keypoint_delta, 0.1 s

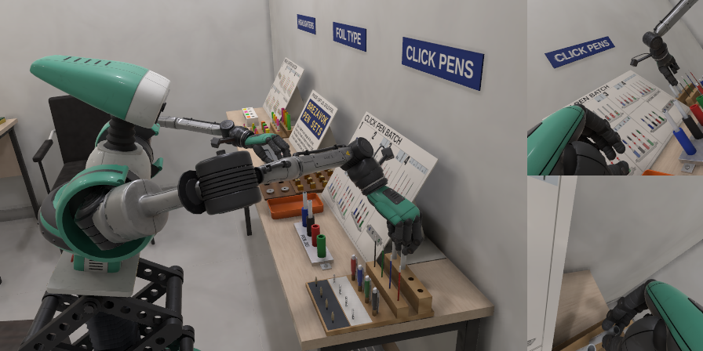R 255 537 810, 3 100 -5, 70 -6 -71, 2, tips 15 38 125, 24 55 126, 7 56 126, -10 40 65, -22 39 59. L 7 507 1245, 51 74 -44, -63 67 39, 8, tips 15 -35 125, 21 -58 125, 4 -59 126, -12 -59 122, -28 -61 110. Base. Camera 1446, -3 40 92, 100 8 0

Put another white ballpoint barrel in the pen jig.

R500498500504501497497501503t501509497i499496498m499496498r500500497l501500498 L500500500t500500500i500501501m500500500r500500500l500500500 B500500500
